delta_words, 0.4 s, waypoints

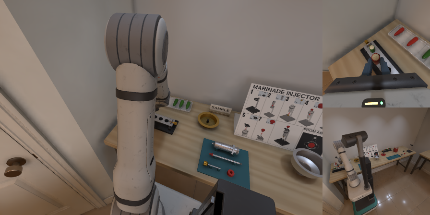R -82 562 605, -37 76 54, 83 2 55, 22. Base. Head -67 43. Camera 693, 0 68 73, 100 0 0

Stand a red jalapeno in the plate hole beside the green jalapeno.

R left 17 down 26 away 30 tipaway 4 ccw 1 tipleft 1 close 2 B500500500
